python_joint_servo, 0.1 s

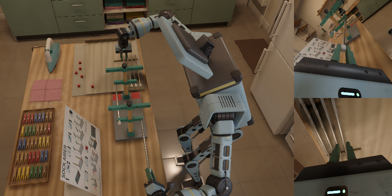R joints 124 72 -108 91 -87 80 -72, 486 -492 92, 0 1 -100, 100 1 0, 21. L joints 30 49 18 84 -50 98 -132, 426 413 162, 18 -98 -11, -58 -1 -82, 17. Torso joints 417. Base. Camera 532 995 1384, -9 -65 -76, -99 12 2
right.servo_j([2.161, 1.262, -1.884, 1.592, -1.524, 1.389, -1.265])
right.gripper.move(0.021)
left.servo_j([0.516, 0.850, 0.320, 1.473, -0.869, 1.703, -2.308])
left.gripper.move(0.017)
torso.move(0.417)
base.move(0.000, 0.000, 0.000)

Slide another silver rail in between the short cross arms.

right.servo_j([2.150, 1.260, -1.887, 1.587, -1.526, 1.376, -1.267])
left.servo_j([0.509, 0.843, 0.320, 1.495, -0.871, 1.689, -2.300])
left.gripper.move(0.000)
